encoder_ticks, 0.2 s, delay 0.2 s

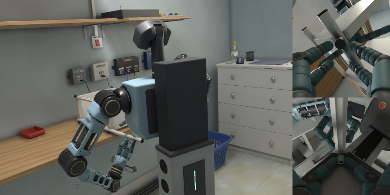R joints 110 23 -128 111 -22 44 -75, 282 35 836, -52 51 -68, 18 -71 -68, 112, tips 19 -92 115, 19 92 115, -19 12 132, -19 -13 132. L joints 8 42 -75 86 18 89 -23, 266 75 806, 23 -63 74, 67 -45 -59, 25, tips 19 20 130, 19 -21 131, -19 -21 131, -19 20 131. Torso joints 592. Base. Camera -944 601 1346, 86 -46 -23, -48 -87 -8
3296,2314,593,3314,1803,2552,1198,112,19,-92,115,19,92,115,-19,12,132,-19,-13,132,2134,2527,1195,3031,2255,3056,1787,25,19,20,130,19,-21,131,-19,-21,131,-19,20,131,592,0,0,2048

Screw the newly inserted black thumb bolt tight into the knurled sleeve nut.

3296,2314,593,3313,1803,2553,1198,112,19,-92,115,19,92,116,-19,0,128,-19,-1,128,2242,2536,1042,3029,2341,3031,2440,25,19,20,131,19,-20,131,-19,-20,131,-19,20,131,592,0,0,2048
